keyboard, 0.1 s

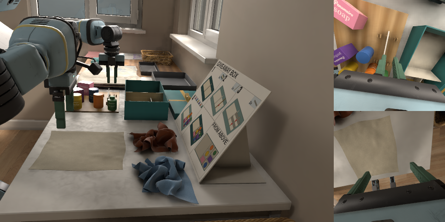R -249 294 701, 0 100 0, 14 0 -99, 110. L -228 343 1260, 1 100 0, 99 -1 15, 19. Base. Camera 444, 3 35 94, 100 -7 0

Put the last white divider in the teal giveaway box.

L> a4 f8 w2
